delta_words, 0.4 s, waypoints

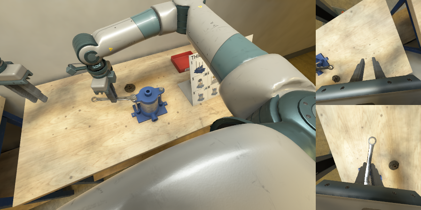R -204 509 334, 0 100 0, -5 0 100, 17. L -491 453 292, 0 100 0, -100 0 -5, 30. Base. Head -28 60. Camera 689, 0 86 50, 100 0 0

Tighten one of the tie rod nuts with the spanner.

R right 11 up 1 away 52 cw 33 close 17 L up 1 B500500500 E500500
